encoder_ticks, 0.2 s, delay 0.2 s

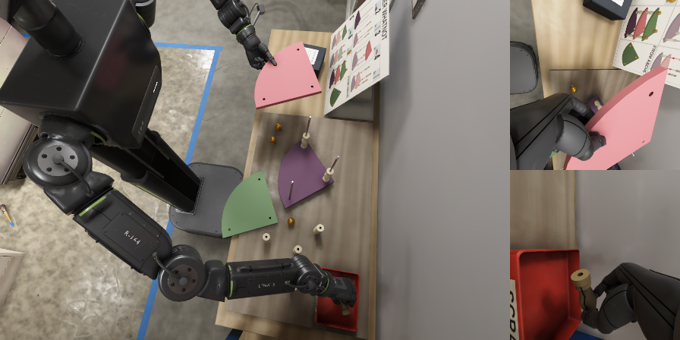R joints 53 34 -73 49 16 -29 15, 686 -376 98, 27 -59 -76, 91 41 0, 8, tips 13 25 104, 13 53 105, 5 38 53, -8 36 47, -18 35 43. L joints 61 99 -103 132 21 0 -140, 396 271 277, 74 -67 8, -8 3 100, 5, tips 13 -32 103, 19 -50 104, 5 -50 104, -8 -36 47, -18 -35 43. Torso joints 922. Base. Camera 491 -308 941, -14 32 -94, 98 17 -8
2651,2436,1218,2600,2229,1714,2223,8,13,25,104,13,53,105,5,38,53,-8,36,47,-18,35,43,2747,3175,881,3555,2283,2046,457,5,13,-32,103,19,-50,104,5,-50,104,-8,-36,47,-18,-35,43,922,0,0,2048

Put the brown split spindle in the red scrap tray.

2651,2427,1210,2580,2223,1727,2233,0,14,34,102,15,43,103,5,38,53,-8,35,47,-18,34,44,2824,3170,796,3548,2253,2047,475,0,19,-73,73,16,-27,92,4,-27,89,-8,-35,48,-18,-35,42,881,0,0,2048
